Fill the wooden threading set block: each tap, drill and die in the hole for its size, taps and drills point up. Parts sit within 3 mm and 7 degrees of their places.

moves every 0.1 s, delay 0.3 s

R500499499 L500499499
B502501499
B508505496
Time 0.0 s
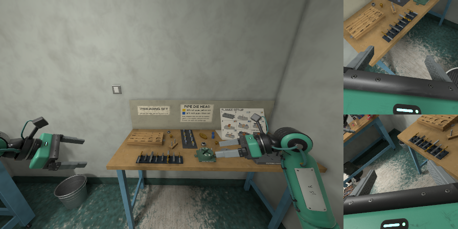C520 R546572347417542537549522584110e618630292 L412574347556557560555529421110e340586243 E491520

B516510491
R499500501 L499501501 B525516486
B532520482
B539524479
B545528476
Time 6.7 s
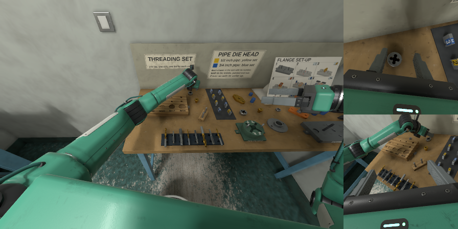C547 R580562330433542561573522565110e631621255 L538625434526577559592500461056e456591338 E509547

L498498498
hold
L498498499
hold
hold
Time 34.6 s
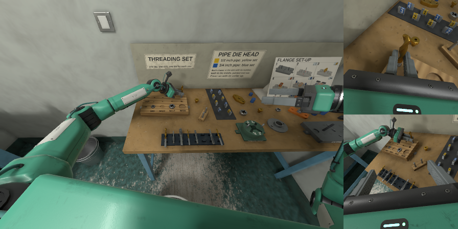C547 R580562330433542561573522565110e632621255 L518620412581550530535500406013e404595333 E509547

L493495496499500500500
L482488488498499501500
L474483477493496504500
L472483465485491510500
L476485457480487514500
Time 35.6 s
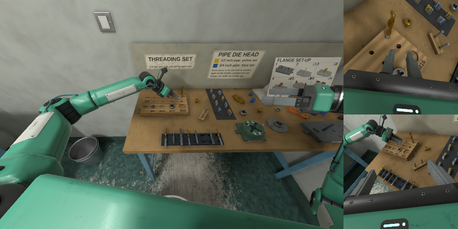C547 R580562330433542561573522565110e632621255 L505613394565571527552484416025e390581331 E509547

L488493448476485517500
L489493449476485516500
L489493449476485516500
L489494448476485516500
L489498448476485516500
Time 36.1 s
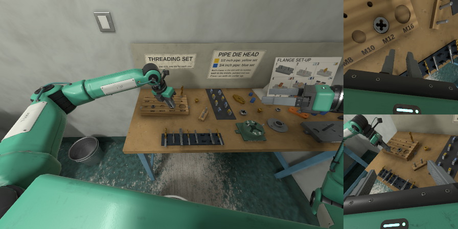C547 R580562330433542561573522565110e632621255 L498610368535593507580474446025e392569335 E509547

L489505449476485516500
L491514456477485516500
L493525467478486515500
L496530479482489512500
L498528489489493507500e507513501
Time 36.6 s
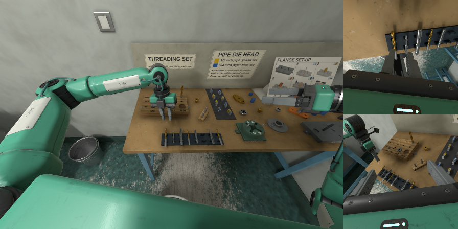C547 R580562330433542561573522565110e632621255 L492609342510596473597484481025e397566337 E509547

L499518495495497503500e503508500
L499508498
hold
hold
hold
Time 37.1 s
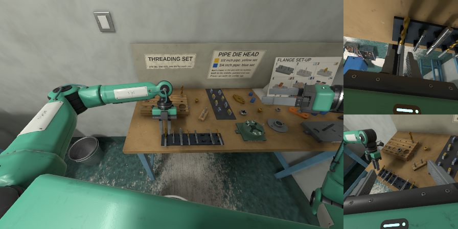C547 R580562330433542561573522565110e632621255 L491622332500587450600500500025e400573338 E509547

hold
L499505499
L499512499
L499516499
L499516500
L499515500
L499513500
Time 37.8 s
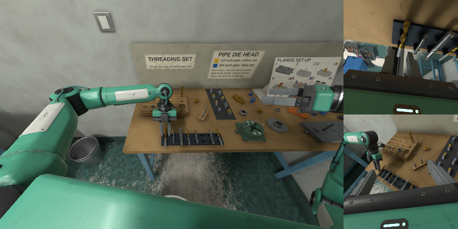C547 R580562330433542561573522565110e632621255 L490625332500587450600500500025e400575338 E509547

L499508499
hold
hold
hold
L499499500500500500475
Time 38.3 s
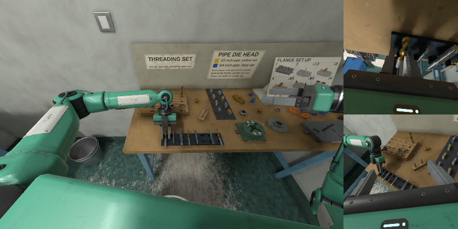C547 R580562330433542561573522565110e632621255 L490632332500586450600500500025e400578337 E509547

hold
hold
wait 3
L499492500502501499500
L500478502504503497500
L501465509510506493500
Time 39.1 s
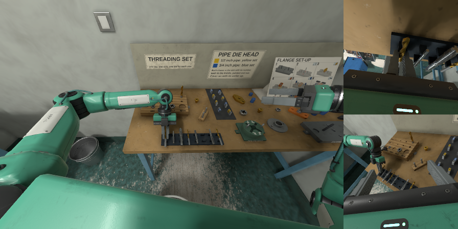C547 R580562330433542561573522565110e632621255 L490632332500586450600500500009e400578337 E509547

L502457520516511489500
L503458532520514486500
L504464543522515485500
L505472550523515485500
L506477554523515485500
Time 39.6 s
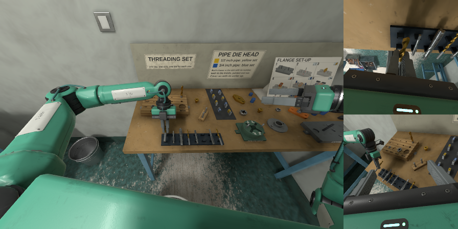C547 R580562330433542561573522565110e632621255 L491620337505592462599491490009e398571337 E509547

L506481555522515484500e491495496
L507482555522515484500
L507481556523515484500
L506480556523515484500
L506481555523515484500
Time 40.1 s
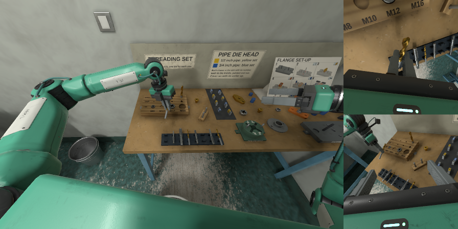C547 R580562330433542561573522565110e632621255 L494605363526597496586475456009e393565336 E509547

L507483555523515484500
L507491555523514484500
L507504553523515484500
L505520543522514485500
L503535528520513486500
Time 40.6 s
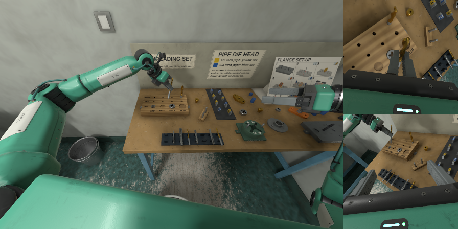C547 R580562330433542561573522565110e632620255 L499595393555581521561479424009e390569334 E509547

L501538513516510488500
L500532504510505492500
L500520500505502496500
L500509499
hold
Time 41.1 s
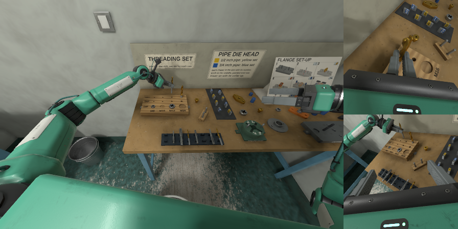C547 R580562330433542561573522565110e632620255 L501606412579554529536497407009e392588330 E509547

hold
hold
L500500499
L500502499499500501500
L500504499
L500504499
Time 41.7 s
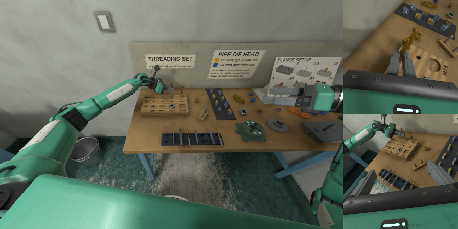C547 R580562330433542561573522565110e632620255 L501612412581550530535500406009e393592329 E509547

L499505499
L499505499
L499504499
L500504499
L500505499
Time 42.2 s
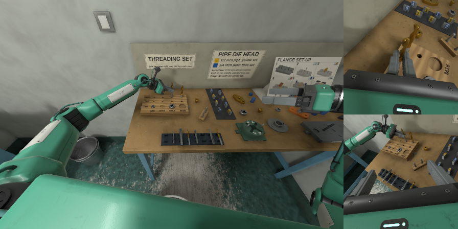C547 R580562330433542561573522565110e632620255 L502614412581551529535500406009e393593329 E509547

L500505499
L499504498
L499504498
L500504499
L500505499
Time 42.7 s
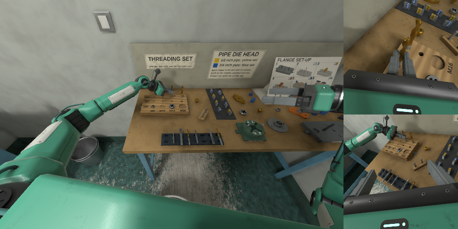C547 R580562330433542561573522565110e632620255 L502617412581551530535500406009e394594328 E509547

L500504499
L500504499
L500504499
L500504499
L500503499
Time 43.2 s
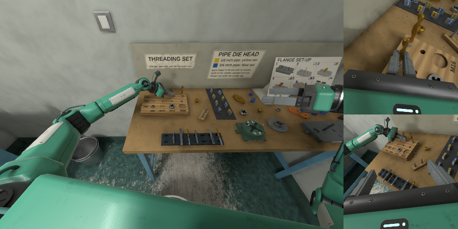C547 R580562330433542561573522565110e632620255 L502620412581551529535500406009e394596328 E509547

hold
hold
L500500499500500500515
hold
hold
hold
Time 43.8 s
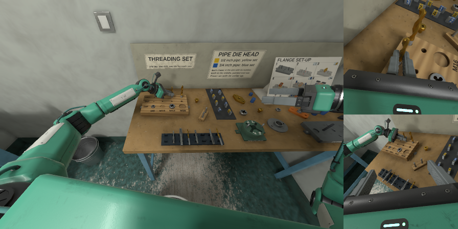C547 R580562330433542561573522565110e632620255 L502622413581551530535500406009e394597328 E509547

L495494493
L488486484499499501500
L492480473494496504500
L508480462487492508500
L525481453483489512500
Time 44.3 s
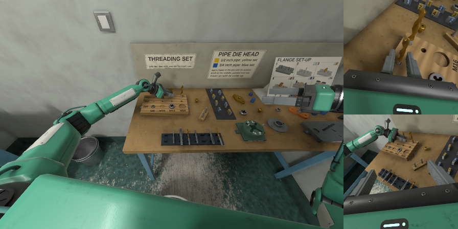C547 R580562330433542561573522565110e632620255 L501622412581551529534500406024e393597327 E509547

L534486451480486515500
L540489452477485515500
L542490453476484515500e548475529
L543490452476484516500e557475528
L543490451477484516500e561477524
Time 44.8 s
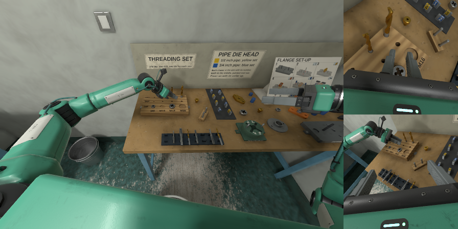C547 R580562330433542561573522565110e632620255 L507613392566570528551486415024e391583331 E509547

L542490451477484516500
L542490452477484516500
L542491452477485516500
L542492451477485515500
L542495452477484515500
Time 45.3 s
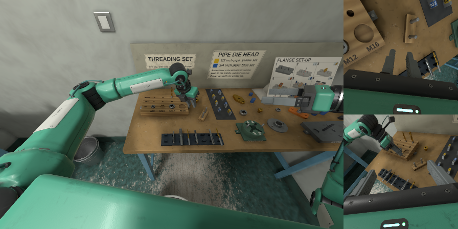C547 R580562330433542561573522565110e631621255 L530608367536593508579475444024e420571344 E509547

L540506453477484515500
L536519458477485515500
L525534469479486514500
L515541480482487512500
L506536490488491507500
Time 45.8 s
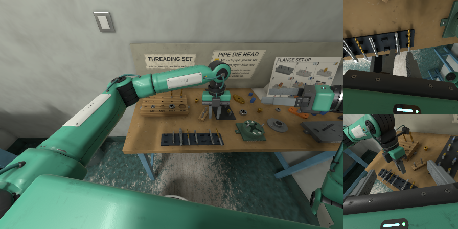C547 R580562330433542561573522565110e631621255 L552607342510596474597484479024e455568344 E509547

L501524496495496503500
L499511499499499501500
hold
L499499499
hold
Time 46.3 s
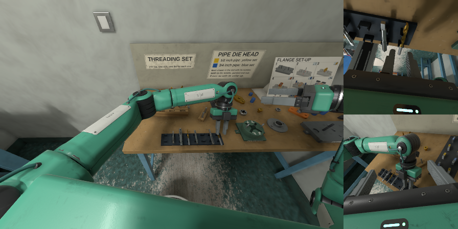C547 R580562330433542561573522565110e631620255 L560624332500587450600500500024e469579338 E509547

hold
hold
hold
L498499500
hold
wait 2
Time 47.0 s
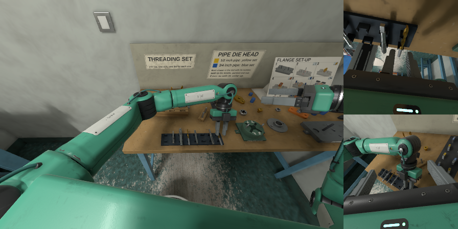C547 R580562330433542561573522565110e631621255 L560625332500587450600500500024e469580338 E509547

L499506499
L500514499
L500517499
L499515500
L499509500
hold
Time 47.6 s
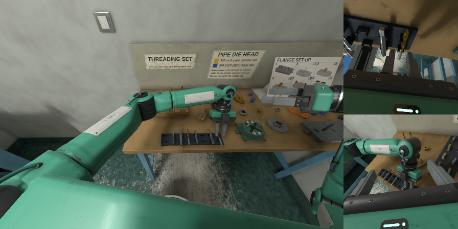C547 R580562330433542561573522565110e631621255 L560628332500587450600500500024e470581338 E509547

hold
hold
L498499499500500500476
hold
L499499499
hold
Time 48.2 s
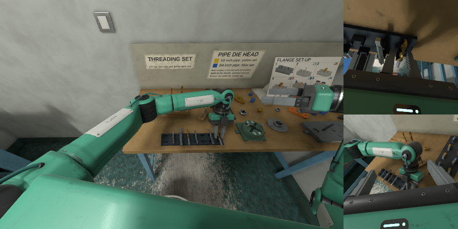C547 R580562330433542561573522565110e631621255 L560633333500587450600500500024e470583337 E509547

hold
hold
L498491500501501499500
L496477502503502497500
L489464510508505494500
L478457521515509491500
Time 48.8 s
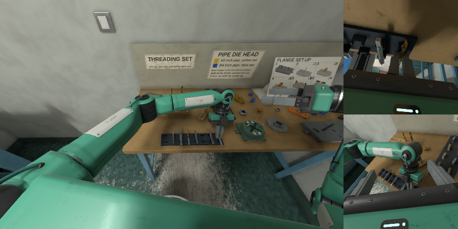C547 R580562330433542561573522565110e631621255 L560633333500587450600500500007e470583337 E509547

L468459531519512489500
L461467539520513487500
L457475544520513487500
L455481546521512487500
L454484546521512487500
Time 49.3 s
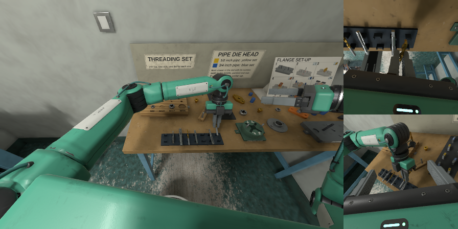C547 R580562330433542561573522565110e631621255 L552615341506594468598489486007e457572343 E509547

L454484546521513487500
L454484546521513488500
L455485546521513488500
L455485546520513487500
L455485546520513487500
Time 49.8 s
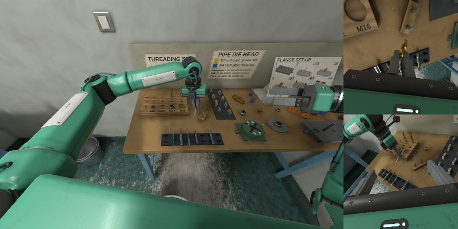C547 R580562330433542561573522565110e631621255 L529605366526597500587477457007e425566345 E509547

L454485546521512487500
L455486545521512487500
L456494544521512487500
L457507543520512487500
L464522536519512488500
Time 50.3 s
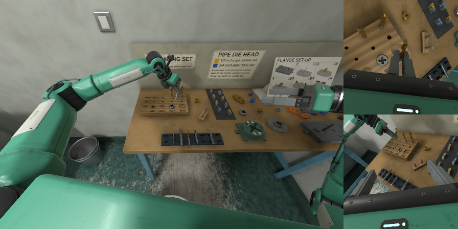C547 R580562330433542561573522565110e632621255 L506597391551583525568480429007e396570337 E509547

L476535524518511489500
L487538512515508492500
L495531504509504495500
L499518500504502498500
L501507499
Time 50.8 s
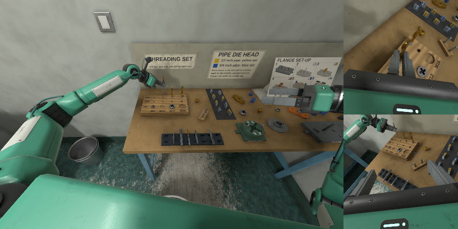C547 R580562330433542561573522565110e632621255 L487604411574557535547494412007e382585325 E509547

hold
hold
hold
hold
hold
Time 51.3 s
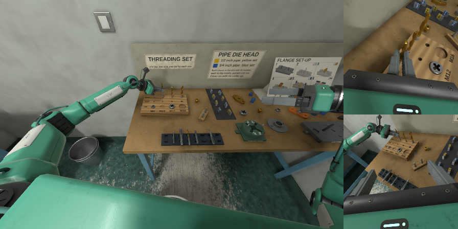C547 R580562330433542561573522565110e632621255 L486614413578551537543500410007e382592322 E509547

L501499498
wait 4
L500500499500500501500
L500501500
L500503500
L500504499
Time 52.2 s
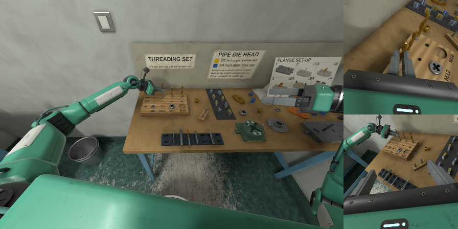C547 R580562330433542561573522565110e632621255 L486614412578551537543500409007e382592322 E509547

L500504498
L499504498
L499505499
L500506499
L501505499
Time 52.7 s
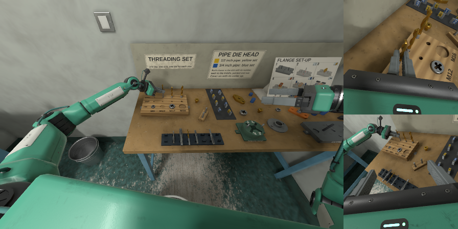C547 R580562330433542561573522565110e632621255 L486616413578551537543500410007e382593322 E509547

L500504498
L500504498
L500504499
L500504499
L500504499
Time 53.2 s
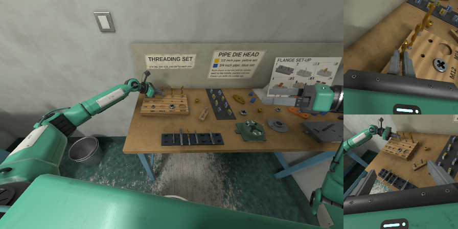C547 R580562330433542561573522565110e632621255 L486619412577552537543500410007e382594322 E509547

L500504499
L500504499
L500504499
L500503499
hold
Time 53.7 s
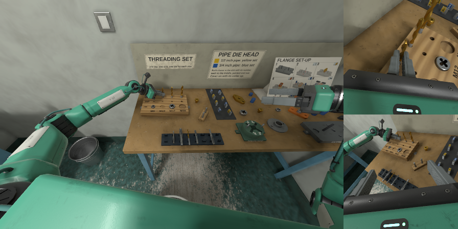C547 R580562330433542561573522565110e632621255 L486622412577552536542500409007e383595321 E509547

hold
L500499498500500500515
hold
hold
hold
L498498498
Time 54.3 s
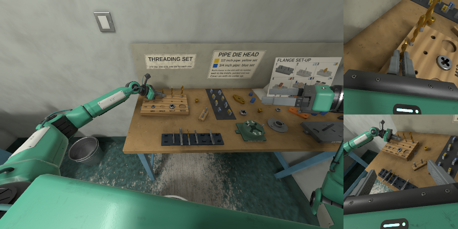C547 R580562330433542561573522565110e632621255 L486623412577552537543500410008e383596321 E509547

L492491490499499500500
L486484480497498502500
L492479466490495506500
L504479454483490510500
L516483450479487513500
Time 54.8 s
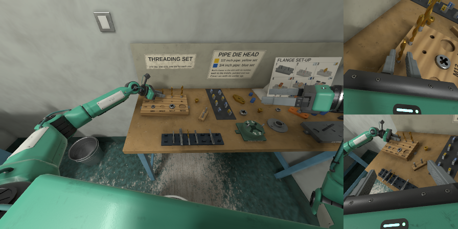C547 R580562330433542561573522565110e632621255 L485622411577552536543499410022e381595320 E509547

L524487450477486515500
L528489451476485515500
L529490451476485515500
L529490450476486515500
L529489449476486515500e545480530
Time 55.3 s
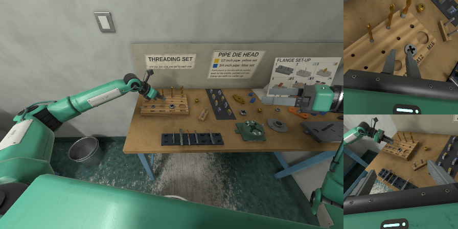C547 R580562330433542561573522565110e632621255 L488613389559575531560484422022e377582323 E509547

L529489449476485515500
L529489450476485515500
L529490450476486515500
L529494450476486514500
L527505452476486514500
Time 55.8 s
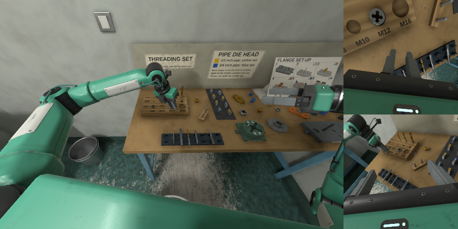C547 R580562330433542561573522565110e632621255 L503608363530595506584477452022e397572337 E509547

L524518456476485514500
L517531467478486513500
L510538480480488512500
L504535490486492508500
L501527495493495504500
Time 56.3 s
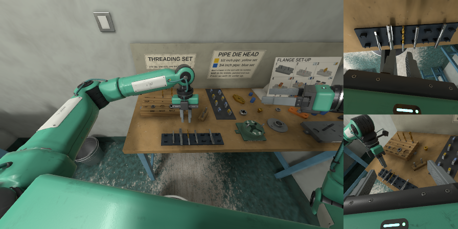C547 R580562330433542561573522565110e631620255 L517609338507595469598488485022e422572344 E509547

L499514498
hold
L499500499500500500500
hold
L499500500
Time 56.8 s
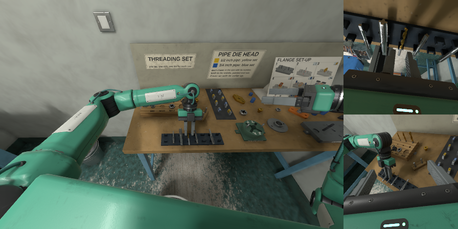C547 R580562330433542561573522565110e631620255 L520625332500587450600500500022e429583342 E509547

L499505500
L499513499
L499517499
L499516499
L499509499
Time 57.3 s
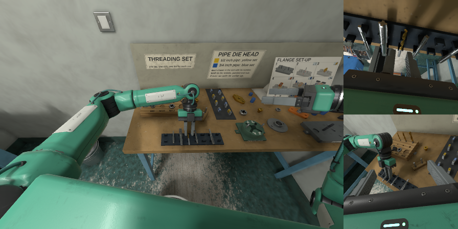C547 R580562330433542561573522565110e631621255 L520626332500587450600500500022e429583342 E509547

L499503499
hold
hold
hold
hold
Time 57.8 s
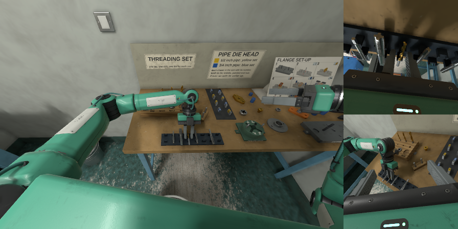C547 R580562330433542561573522565110e631621255 L520632332500587450600500500022e429586342 E509547

L498499500
hold
hold
L498500499
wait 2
L499499499500500500478
hold
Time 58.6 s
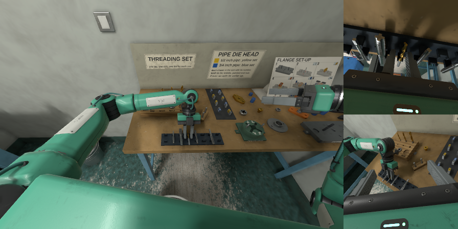C547 R580562330433542561573522565110e631621255 L520633332500587450600500500022e429586342 E509547

hold
hold
hold
hold
L499493500501501499500
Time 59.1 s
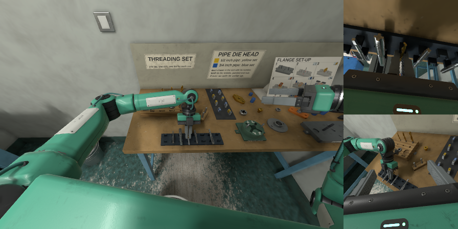C547 R580562330433542561573522565110e631621255 L520633332500587450600500500006e429586342 E509547

L497479502504502498500
L493466509509505495500
L485456522516510490500
L477457534521513487500
L470465544523514486500
L467474550523515485500
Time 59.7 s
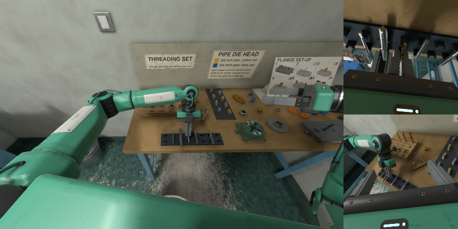C547 R580562330433542561573522565110e631621255 L519625334502590456600497497006e426582343 E509547

L466479553523515485500
L466482553523514486500
L466483553523514486500
L465483553524514486500
L465484553524514486500
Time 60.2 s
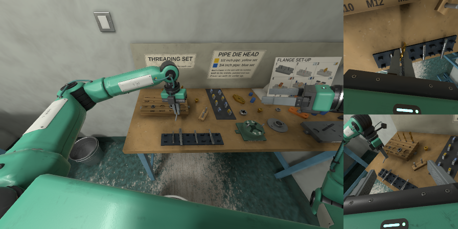C547 R580562330433542561573522565110e632621255 L504608358520598491591478465006e405571340 E509547

L465484553524514486500
L466484553523515485500
L466490553523515485500
L467503551523514486500
L472519543523513486500
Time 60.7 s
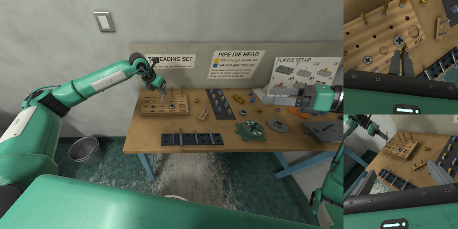C547 R580562330433542561573522565110e632621255 L487599387546586522572478434006e383573329 E509547

L481534528521512487500
L489539515517509490500
L496532505510505494500
L500520500505503497500
L501509498
